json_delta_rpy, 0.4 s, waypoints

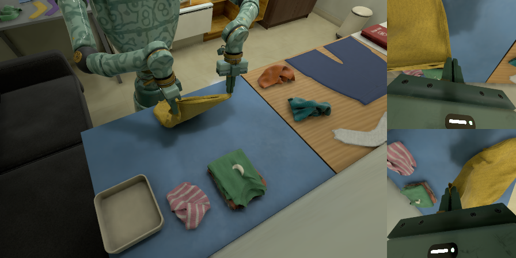R 569 -57 191, 23 9 -97, -97 2 -23, 3. L 566 192 188, 29 -8 -95, 26 96 -1, 2. Base. Camera 1008 -210 746, -49 27 -83, 45 89 2

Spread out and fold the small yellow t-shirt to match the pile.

{"right": {"position": {"x": -21.6, "y": -6.0, "z": 0.1}, "rotation": {"roll": 0.0, "pitch": 0.2, "yaw": 0.0}, "grip": 0.05}, "left": {"position": {"x": -21.0, "y": -5.8, "z": -0.2}, "rotation": {"roll": 0.0, "pitch": 0.6, "yaw": 0.0}, "grip": 0.03}, "base": {"forward": 19.1, "left": 6.0, "turn_left": 0.1}}
